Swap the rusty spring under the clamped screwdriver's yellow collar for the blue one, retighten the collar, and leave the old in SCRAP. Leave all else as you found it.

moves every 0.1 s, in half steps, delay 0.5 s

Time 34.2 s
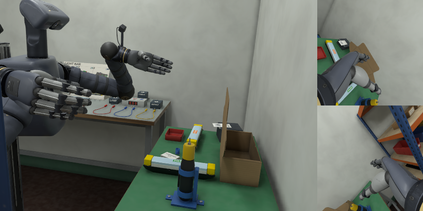C514 R459528389589519542543499410096t515488623i521606624m504606625r487607622l472604602e383597390 L500524521566513426428483432096t515512623i521394624m504394625r487393622l472396602e459569595

hold
R500496500 L500496500
R500484500e500484500 L500484500e500484500
R500468500e499468502 L500468500e500468500
R499454502e501454498 L497454501e500456500
R497446501e504448491 L497446501e503450497
R500450500e503452493 L500450500e503452497
R501460498e500460500 L501460498e500460500
R500462500e499462502 L500462500e500462500
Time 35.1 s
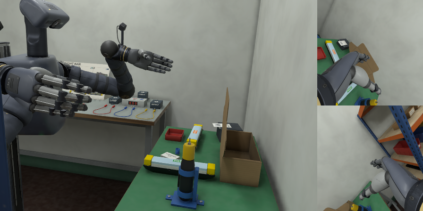C514 R459524389589519542543499410096t515488623i521606624m504606625r487607622l472604602e383594390 L500520521566513426428483432096t515512623i521394624m504394625r487393622l472396602e459565595

R499462502e499462502 L499462502e499462502
R499460502e500462500 L499462502e500462500
R500460500e500462500 L500462500e500462500
R500466500e498466506 L500466500e497464501
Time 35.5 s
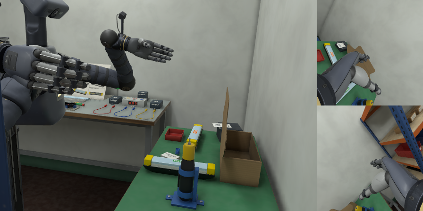C514 R459514389589519542543499410096t515488623i521606624m504606625r487607622l472604602e383583389 L500510521566514426428483432096t515512623i521394624m504394625r487393622l472396602e459555595

R500478500e495478513 L500478500e496474505
L500492500
hold
hold
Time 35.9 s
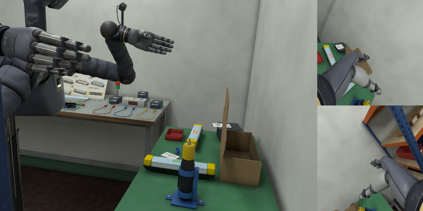C514 R459505389589519542543499410096t515488623i521606624m504606625r487607622l472604602e383575389 L500501521566514426428483432096t515512623i521394624m504394625r487393622l472396602e459546595

hold
hold
B503500498
B514500491
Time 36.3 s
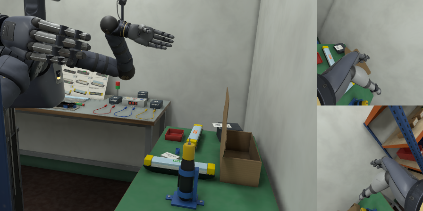C514 R459502389589519542543499410096t515488623i521606624m504606625r487607622l472604602e383572390 L500499521566514426428483432096t515512623i521394624m504394625r487393622l472396602e459543595

B529500482
B540499474
R515504499 B542499473
B534499478
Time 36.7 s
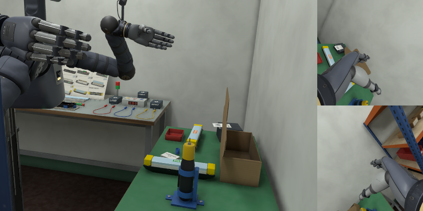C514 R459502389589519542543499410096t515488623i521606624m504606625r487607622l472604602e383572390 L500498520566513426428483432096t515512623i521394624m504394625r487393622l472396602e459543595

B518500489
hold
hold
hold
